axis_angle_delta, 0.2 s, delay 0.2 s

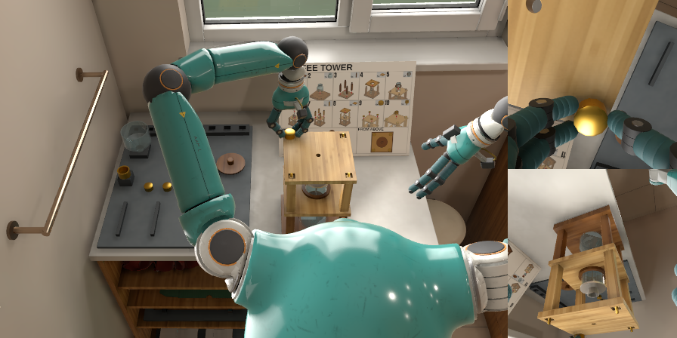R 328 -171 1133, 14 53 -84, -97 24 0, 126, tips 0 -75 146, 12 74 147, -12 74 147. L 453 140 1109, 1 1 -100, -38 93 0, 22, tips 0 21 145, 12 -19 146, -12 -19 147. Base. Camera -471 95 1971, 67 10 -74, 11 -99 -4

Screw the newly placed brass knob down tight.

left position: 0.0 0.0 0.0; gripper: 1.0; thumb: 0.0 -0.9 -0.2; index: 0.0 0.6 -0.1; middle: 0.0 0.7 -0.2
base: 0.0 0.0 0.0
